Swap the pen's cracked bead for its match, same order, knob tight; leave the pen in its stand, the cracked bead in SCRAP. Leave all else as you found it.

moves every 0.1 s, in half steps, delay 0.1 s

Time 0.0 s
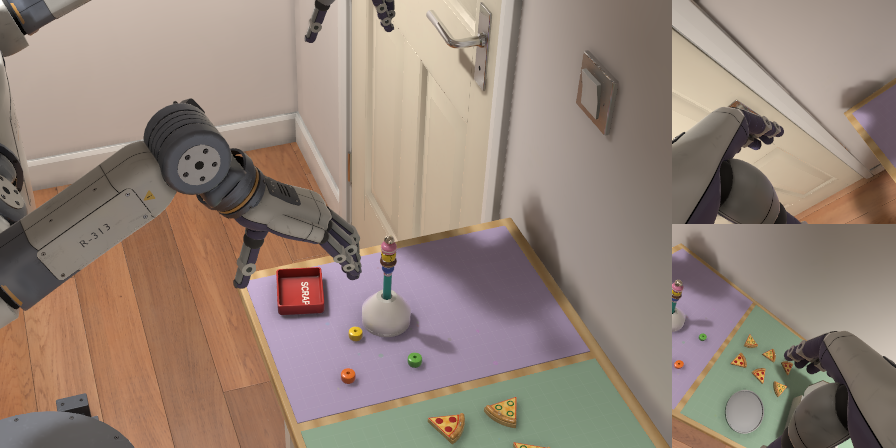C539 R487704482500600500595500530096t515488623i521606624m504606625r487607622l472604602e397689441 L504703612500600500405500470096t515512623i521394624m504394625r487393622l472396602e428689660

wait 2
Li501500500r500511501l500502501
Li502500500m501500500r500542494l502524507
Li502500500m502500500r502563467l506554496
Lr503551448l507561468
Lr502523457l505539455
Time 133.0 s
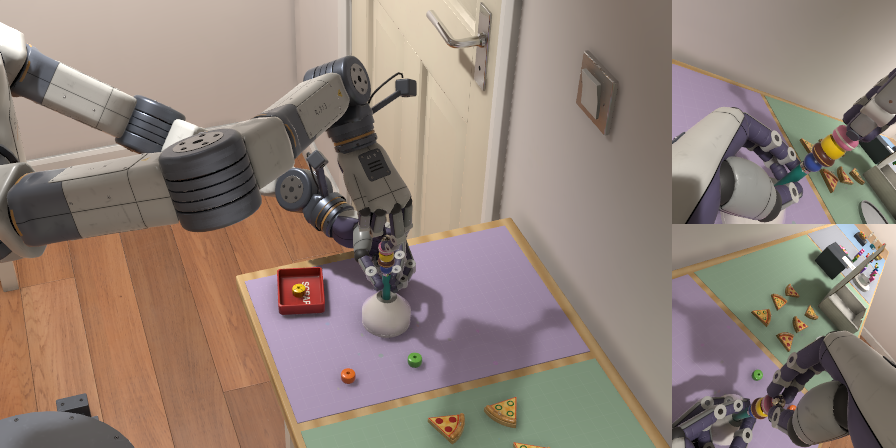C539 R516750551500600501552500414006t513536624i524556625m506558625r490543555l478541551e464687500 L517773551510521403400500490006t515465625i525445626m506443625r490457556l478458551e420768643

Rt504510497
R498500501498496501500t502505499i499498499m500498499
R500500500498490501500t500499500i500501500m500501500
R500500500500462500500t500498500i500502500m500503500e486482475
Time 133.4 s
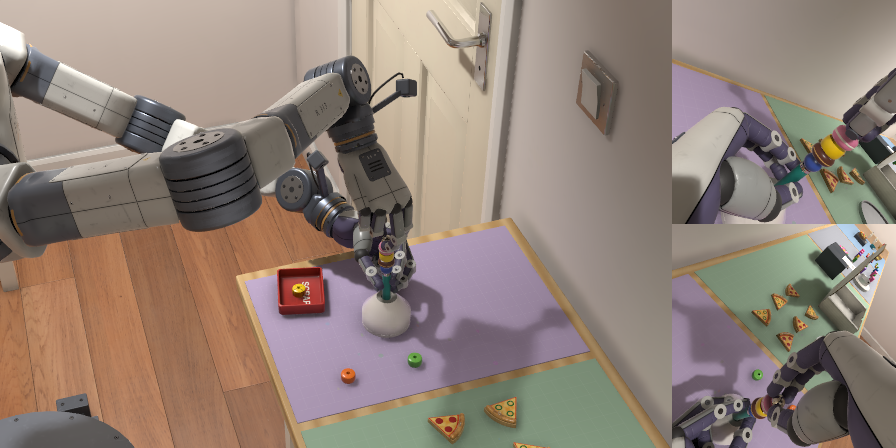C539 R516750551500600500552500415006t514536624i524556625m506558625r490543555l478541551e464687500 L517773551510521403400500490006t515465625i525445626m506443625r490457556l478458551e420768643

R500500500502422499500t500496500i500504500m500504500
R499498498502390499500t501494500i500508500m500507500r500498502l500499501
R499500498500378500500t501494500m500504500r500499504l500499503e455496399
R499500498500376500500t501497500r500498507l501498506e449492407
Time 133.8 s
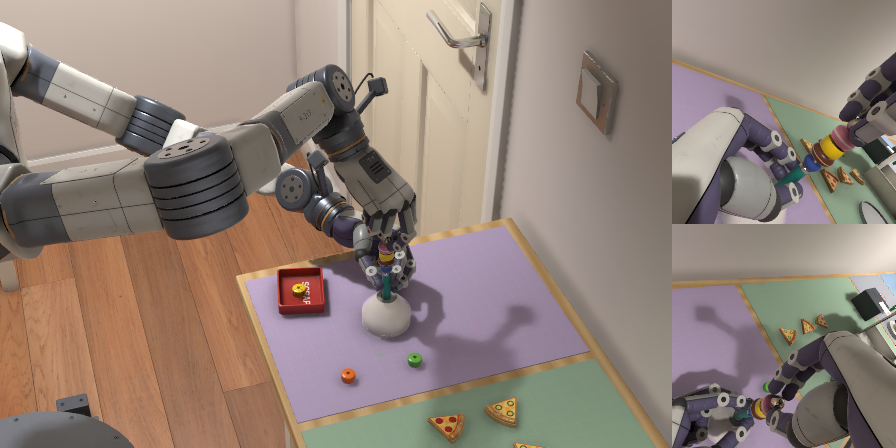C539 R516750551500600500583500444016t514531624i524561625m506563625r490543556l478541551e460685491 L517773552510521403400500490006t515465625i525445626m506443625r490457556l478458551e420768643

R498500501500374500500e447494416
R498498501502384499500i499500500r500499503l500500503e451488435
R500498500502398499500r500500502l500500503e463486459
R502498499502410499500r500500502l500500502
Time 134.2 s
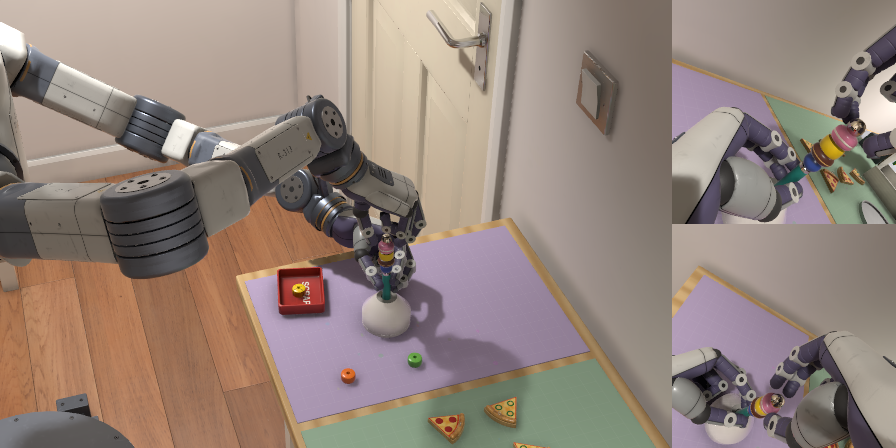C539 R516751551499600499598501521022t514528624i524565625m506565625r490541563l479539557e451683475 L517773552510521403400500490006t515465625i525445626m506443625r490457556l478458551e420768643

R502498501502414499500r500500502
R504500499502416499500r500500502l501500501
R503500497502416499500
R501500498500412500500r500499501 Li497512495m499505498
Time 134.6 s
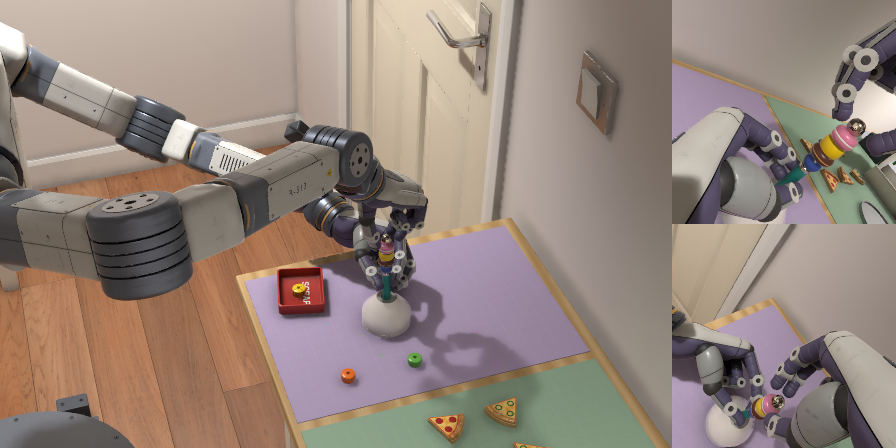C539 R516750551499600500571501570022t515528624i523565625m506565625r490541565l479539559e449687470 L517773552510521403400500490006t515465625i525445626m506443625r490457556l478458551e420768643

R500500500500404500500
R499500502502412499500
R499500502502442499500
hold
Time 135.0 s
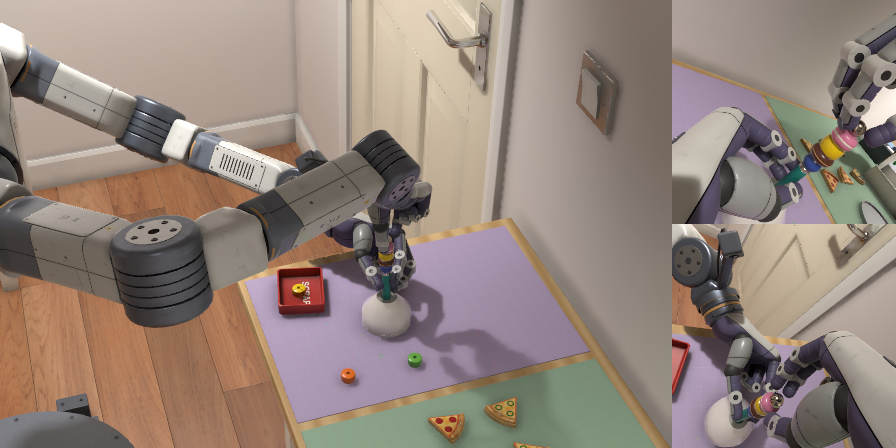C539 R516750550499600500521500598022t515528624i523565625m506565625r490540566l479539559e454696472 L517773552510521403400500490006t515465625i525445626m506443625r490457556l478458551e420768643

hold
hold
hold
hold
R500502500500502500500t500506500i500496500m500495500
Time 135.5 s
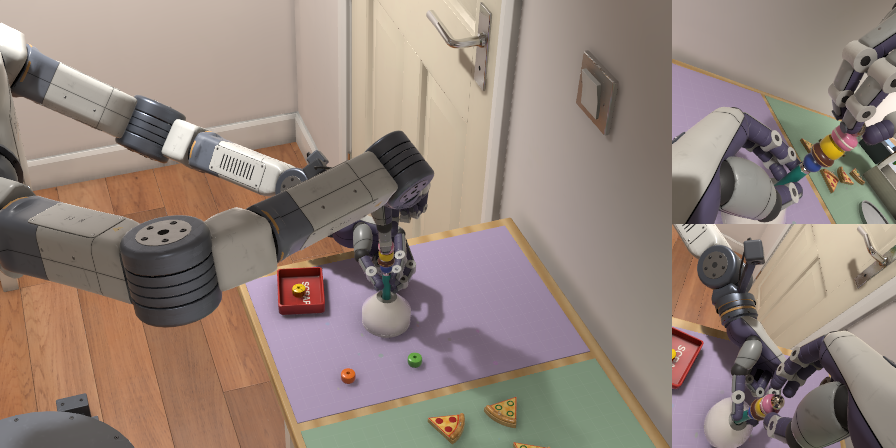C539 R516750551500600500510500599022t515528624i523565625m506565625r490540566l479539559e455697474 L517773552510521403400500490006t515465625i525445626m506443625r490457556l478458551e420768643

R500502500500506500500e496488499
R500502500500510500500i500496500m500495500
R500500500500518500500t500505500i500496500m500495500
R500500500500542500500t500505500i500496500m500495500
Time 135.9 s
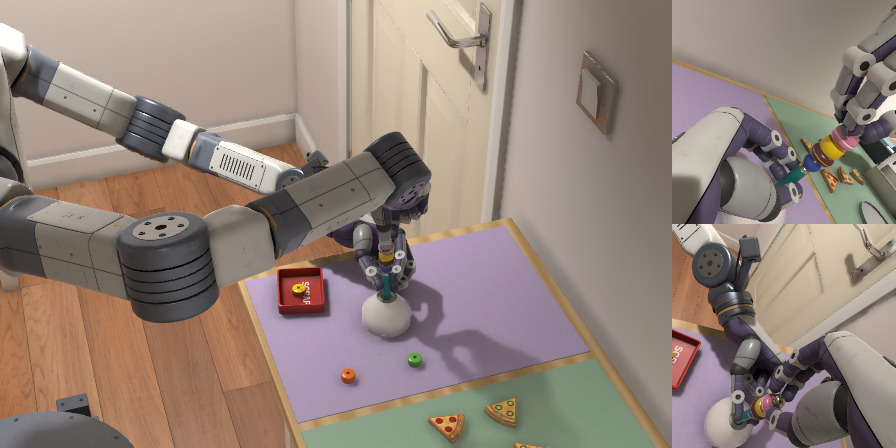C539 R516750551500600500515500599012t515534625i523561625m506560625r490540566l479539559e455696474 L517773552510521403400500490006t515465625i525445626m506443625r490457556l478458551e420768643

R502500499500566500500t501500500i500496500m500499500
R500500500500580500500t501503499i500499500m500499499
R498500501500584500500t502508497i500499499m500497498r500500499l500500499
R498500501500584500500t502513496i499497498m500495498r500500497l500500497
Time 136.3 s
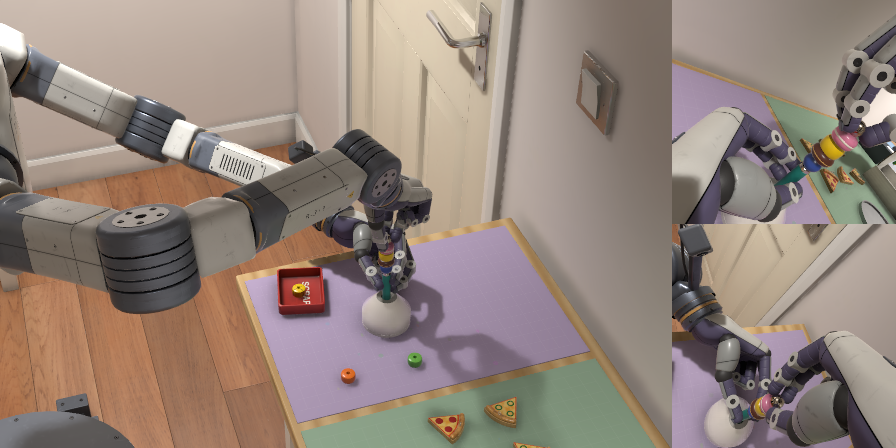C539 R516751550500600500559500581009t514535625i524559625m506558625r490540566l479539559e449687471 L517773552510521403400500490006t515465625i525445626m506443625r490457556l478458551e420768643

R501500502500584500500t502513496i499495498m499494498
R501500502500584500500t502510497m499495498r500500497l501500497e490422551
R500500500500584500500t503510497i499494498r500500497l501501498e501452546
R500500500500582500500t504510497l501501498e514480538
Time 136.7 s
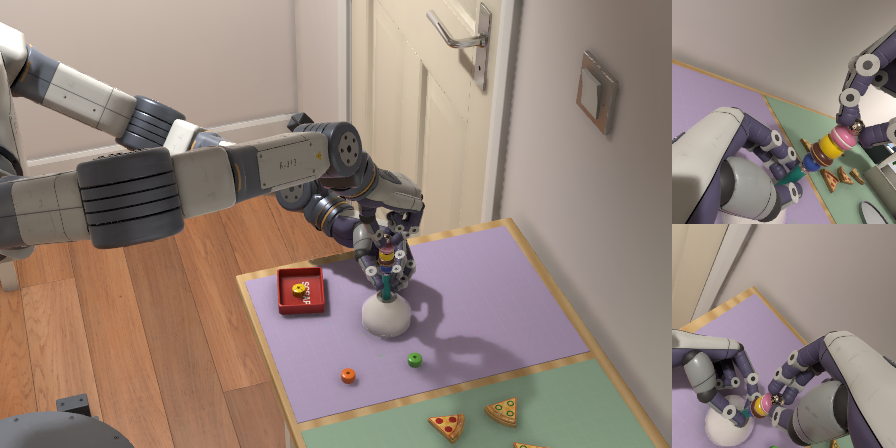C539 R516750551500600500589500545006t513537624i524558625m506557625r490540562l479539556e447675477 L517773552510521403400500490006t515465625i525445626m506443625r490457556l478458551e420768643

R502500499500578500500r500500497l500500498e522502531
R502500501500570500500l500500498
R501500502500558500500t505508498i498496499m500497499r500501497l500500498e522508531
R501500502500542500500t505509497i498495498l500501498e519512521
